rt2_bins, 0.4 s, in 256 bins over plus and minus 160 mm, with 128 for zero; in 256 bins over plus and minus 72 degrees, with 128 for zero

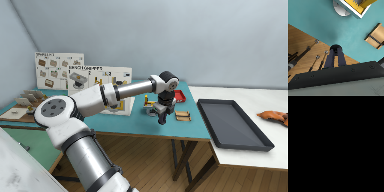R 626 142 946, 0 0 -100, 93 -36 0, 12. Base. Camera 246 42 1389, 70 38 -61, 48 -88 0

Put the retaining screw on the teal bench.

0 176 122 107 128 128 79 255 128 128 128
